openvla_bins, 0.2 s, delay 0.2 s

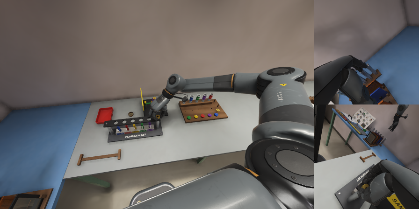R 7 70 621, -3 70 71, -88 32 -35, 16, tips 25 31 123, 25 62 124, 6 67 124, -14 42 56. L -664 225 289, 0 67 74, 100 -5 5, 96, tips 17 13 122, 29 -106 123, 6 -107 125, -18 -107 121. Base. Head -17 48. Camera 652, 0 -67 -74

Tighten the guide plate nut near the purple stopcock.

128 128 130 128 93 90 95 125 125 128 128 130 128 128 128 128 128 128 130 128 128 128 128 128 128 255 128 128 128 128 128 128 128 128 128 128 128 128 128 128 128 128 128
